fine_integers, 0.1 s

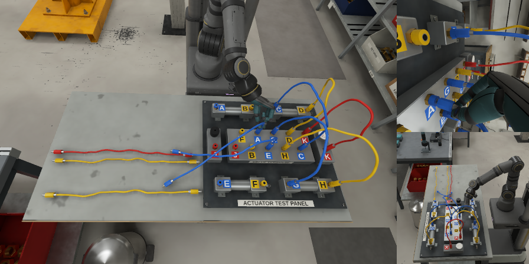R 443 176 925, 67 7 -74, -10 99 0, 0, tips 12 32 105, 13 46 106, 5 37 55. Base. Camera 755 -71 1482, -45 4 -89, -2 100 5
44282,17586,92470,-1207,24033,473,0,1155,3218,10493,1345,4593,10621,546,3678,5513,0,0,0

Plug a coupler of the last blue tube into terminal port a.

44274,17584,91483,-1200,24063,458,0,1620,5933,9226,1898,1934,9269,546,3726,5357,-2,19,0
